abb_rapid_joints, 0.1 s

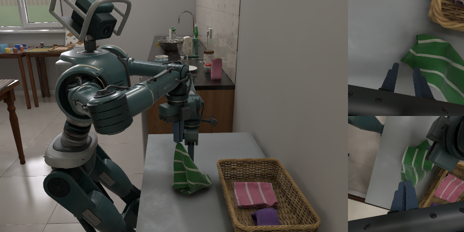R joints 109 67 -97 130 102 -93 -62, 339 -247 973, 1 0 -100, 81 58 1, 3. L joints 86 -8 -98 78 88 -81 85, 388 -135 843, -1 -3 -100, -4 -100 3, 31. Torso joints 341. Base. Camera 318 -1151 1395, 1 93 -36, 100 -1 -1
T_ROB_R: MoveAbsJ [108.9,66.8,-96.8,129.9,102.0,-92.9,-62.5], vmax, fine, tool0;
T_ROB_R: g_MoveTo 2.7;
T_ROB_L: MoveAbsJ [86.0,-8.1,-97.7,78.5,88.0,-80.9,84.6], vmax, fine, tool0;
T_ROB_L: g_MoveTo 30.5;
Set_torso [341.1];
Set_base [0.0,0.0,0.0];

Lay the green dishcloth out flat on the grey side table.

T_ROB_R: MoveAbsJ [106.7,72.5,-98.1,130.8,98.5,-92.3,-64.2], vmax, fine, tool0;
T_ROB_R: g_MoveTo 4.7;
T_ROB_L: MoveAbsJ [85.6,-9.6,-97.6,79.3,87.3,-81.0,94.4], vmax, fine, tool0;
Set_base [0.0,-0.1,0.0];
